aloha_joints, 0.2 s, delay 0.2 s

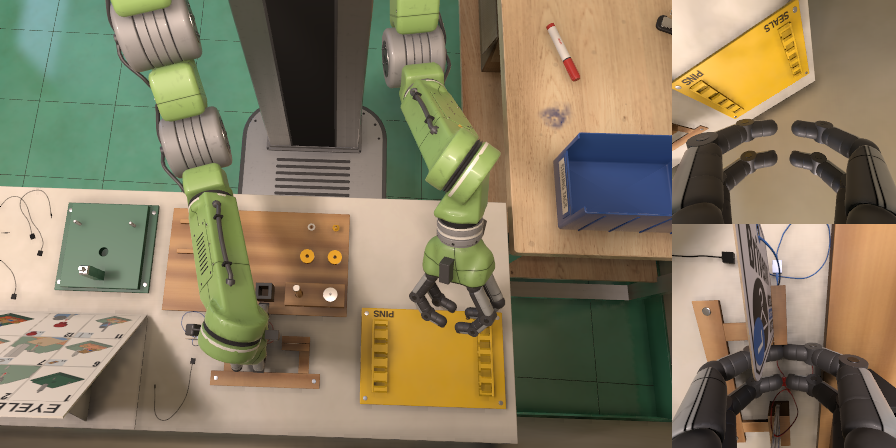R joints -18 21 15 71 51 -139 -109, 550 -58 0, 0 -4 -100, -100 1 0, 0, tips 18 -7 130, 18 6 131, -18 9 131, -18 -10 131. L joints 8 -33 58 104 32 -102 -97, 526 264 172, 70 10 -71, 32 84 44, 13, tips 18 14 131, 18 -14 131, -18 -14 131, -18 14 131. Torso joints 727. Base. Camera 595 89 976, -26 -1 -97, -3 100 0
[0.148, -0.576, 1.013, 1.821, 0.550, -1.774, -1.687, 0.10, 0.018, 0.014, 0.131, 0.018, -0.014, 0.131, -0.018, -0.014, 0.131, -0.018, 0.014, 0.131, -0.308, 0.374, 0.262, 1.244, 0.887, -2.424, -1.907, 0.00, 0.018, -0.007, 0.130, 0.018, 0.006, 0.131, -0.018, 0.009, 0.131, -0.018, -0.010, 0.131, 0.727, 0.000, 0.000, 0.000]

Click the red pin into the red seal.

[0.148, -0.574, 1.013, 1.819, 0.550, -1.774, -1.687, 0.10, 0.018, 0.015, 0.130, 0.018, -0.014, 0.131, -0.018, -0.014, 0.131, -0.018, 0.014, 0.130, -0.308, 0.410, 0.239, 1.218, 0.868, -2.399, -1.977, 0.00, 0.018, -0.005, 0.130, 0.018, 0.003, 0.129, -0.018, 0.004, 0.129, -0.018, -0.005, 0.129, 0.727, 0.000, 0.000, 0.000]
